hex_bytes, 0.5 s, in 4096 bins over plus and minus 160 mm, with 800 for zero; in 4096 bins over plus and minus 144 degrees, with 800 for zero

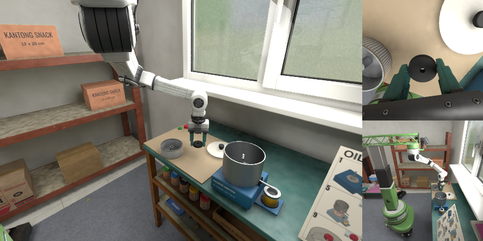R 73 475 727, 0 100 0, 99 0 -14, 49. Base. Camera 562, -1 43 90, 100 2 0

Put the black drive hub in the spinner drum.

5F9A4F3FA7D183089789E800800800
